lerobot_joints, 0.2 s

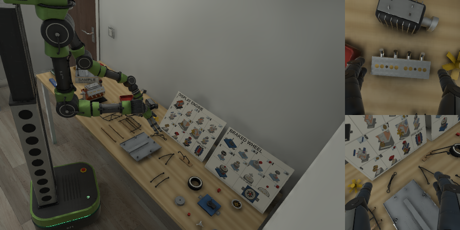R joints 7 -6 97 45 -58 67, 578 -223 191, 63 -13 -77, -21 -98 0, 126, tips 0 -75 146, 12 74 147, -12 74 147. L joints -3 15 51 45 -42 81, 604 155 33, 28 12 -95, 38 -93 0, 126, tips 0 83 140, 12 -83 142, -12 -82 142. Torso joints 828. Base. Camera 63 -1285 1153, 40 69 -60, 91 -39 16
{"right_j1.pos": 6.9, "right_j2.pos": -5.6, "right_j3.pos": 96.9, "right_j4.pos": 44.9, "right_j5.pos": -57.7, "right_j6.pos": 66.7, "right_grip.pos": 100, "right_thumb_x.pos": 0.0, "right_thumb_y.pos": -74.9, "right_thumb_z.pos": 145.6, "right_index_x.pos": 11.5, "right_index_y.pos": 73.7, "right_index_z.pos": 146.7, "right_middle_x.pos": -11.5, "right_middle_y.pos": 73.7, "right_middle_z.pos": 146.7, "left_j1.pos": -3.4, "left_j2.pos": 15.2, "left_j3.pos": 51.4, "left_j4.pos": 45.2, "left_j5.pos": -42.4, "left_j6.pos": 81.3, "left_grip.pos": 100, "left_thumb_x.pos": 0.0, "left_thumb_y.pos": 83.2, "left_thumb_z.pos": 140.5, "left_index_x.pos": 11.5, "left_index_y.pos": -82.8, "left_index_z.pos": 141.6, "left_middle_x.pos": -11.5, "left_middle_y.pos": -82.0, "left_middle_z.pos": 142.0, "t1.pos": 828.0, "forward.pos": 0.0, "left.pos": 0.0, "turn_left.pos": 0.0}

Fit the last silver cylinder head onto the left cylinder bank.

{"right_j1.pos": 6.9, "right_j2.pos": -5.7, "right_j3.pos": 96.9, "right_j4.pos": 45.0, "right_j5.pos": -57.7, "right_j6.pos": 66.7, "right_grip.pos": 100, "right_thumb_x.pos": 0.0, "right_thumb_y.pos": -74.8, "right_thumb_z.pos": 145.6, "right_index_x.pos": 11.5, "right_index_y.pos": 73.6, "right_index_z.pos": 146.8, "right_middle_x.pos": -11.5, "right_middle_y.pos": 73.6, "right_middle_z.pos": 146.8, "left_j1.pos": -3.4, "left_j2.pos": 16.5, "left_j3.pos": 47.1, "left_j4.pos": 47.6, "left_j5.pos": -40.4, "left_j6.pos": 78.0, "left_grip.pos": 100, "left_thumb_x.pos": 0.0, "left_thumb_y.pos": 80.8, "left_thumb_z.pos": 141.5, "left_index_x.pos": 11.5, "left_index_y.pos": -79.4, "left_index_z.pos": 143.1, "left_middle_x.pos": -11.5, "left_middle_y.pos": -79.5, "left_middle_z.pos": 143.0, "t1.pos": 828.0, "forward.pos": -0.1, "left.pos": 0.0, "turn_left.pos": 0.0}
